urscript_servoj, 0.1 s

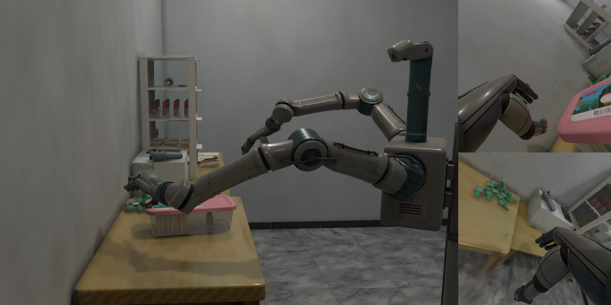R joints 140 34 42 87 94 57 -159, 647 -168 154, 0 0 -100, 100 9 0, 93, tips 15 -10 122, 21 103 119, 4 105 123, -13 105 119, -28 101 98. L joints 120 36 -1 53 -98 55 40, 771 435 131, 74 -23 -63, -60 19 -78, 45, tips 15 -17 122, 21 -77 123, 4 -78 122, -13 -78 120, -27 -80 107. Torso joints 599. Camera -40 1522 487, 43 -89 -17, -90 -43 0
servoj([2.4442, 0.5901, 0.7325, 1.5197, 1.6462, 0.9933, -2.7666]) # right
rq_move(0) # right
set_thumb([0.015, -0.010, 0.122]) # right
set_index([0.021, 0.103, 0.119]) # right
set_middle([0.004, 0.105, 0.123]) # right
set_ring([-0.013, 0.105, 0.119]) # right
set_little([-0.028, 0.101, 0.098]) # right
servoj([2.0970, 0.6211, -0.0231, 0.9186, -1.7080, 0.9553, 0.7036]) # left
rq_move(132) # left
set_thumb([0.015, -0.017, 0.122]) # left
set_index([0.021, -0.077, 0.123]) # left
set_middle([0.004, -0.078, 0.122]) # left
set_ring([-0.013, -0.078, 0.120]) # left
set_little([-0.027, -0.080, 0.107]) # left
set_torso([0.599])

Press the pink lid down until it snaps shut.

servoj([2.1040, 0.6202, -0.0262, 0.9225, -1.7089, 0.9535, 0.7053]) # left
set_thumb([0.015, -0.017, 0.123]) # left
